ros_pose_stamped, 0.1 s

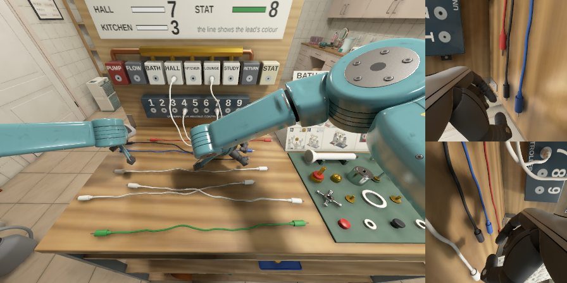R 538 -122 43, -8 -70 -71, 99 -14 2, 12, tips 17 28 106, 18 66 108, 7 44 74. L 606 364 42, 13 70 -70, -98 21 3, 12, tips 17 -28 107, 18 -66 108, 6 -44 74. Base. Head 0 41. Camera 198 0 413, 75 0 -66, 0 -100 0
right_pose: {position: {x: 0.5378, y: -0.1222, z: 0.0426}, orientation: {x: 0.699, y: 0.605, z: -0.283, w: 0.256}}
right_gripper: {position: 0.0120}
right_thumb: {thumb_x: 0.0170, thumb_y: 0.0277, thumb_z: 0.1062}
right_index: {index_x: 0.0177, index_y: 0.0657, index_z: 0.1079}
right_middle: {middle_x: 0.0066, middle_y: 0.0438, middle_z: 0.0738}
left_pose: {position: {x: 0.6059, y: 0.3639, z: 0.0416}, orientation: {x: -0.576, y: 0.721, z: 0.252, w: 0.290}}
left_gripper: {position: 0.0118}
left_thumb: {thumb_x: 0.0174, thumb_y: -0.0280, thumb_z: 0.1066}
left_index: {index_x: 0.0176, index_y: -0.0660, index_z: 0.1078}
left_middle: {middle_x: 0.0064, middle_y: -0.0436, middle_z: 0.0743}
base: {forward: 0.0000, left: 0.0000, turn_left: 0.000}
head: {pan: 0.001, tilt: 0.722}

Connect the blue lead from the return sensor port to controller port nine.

right_pose: {position: {x: 0.5565, y: -0.1220, z: 0.0393}, orientation: {x: 0.707, y: 0.594, z: -0.287, w: 0.254}}
right_thumb: {thumb_x: 0.0174, thumb_y: 0.0281, thumb_z: 0.1063}
right_middle: {middle_x: 0.0065, middle_y: 0.0438, middle_z: 0.0739}
left_pose: {position: {x: 0.6396, y: 0.3627, z: 0.0391}, orientation: {x: -0.584, y: 0.715, z: 0.255, w: 0.288}}
left_thumb: {thumb_x: 0.0179, thumb_y: -0.0279, thumb_z: 0.1067}
left_index: {index_x: 0.0176, index_y: -0.0660, index_z: 0.1077}
left_middle: {middle_x: 0.0064, middle_y: -0.0438, middle_z: 0.0736}
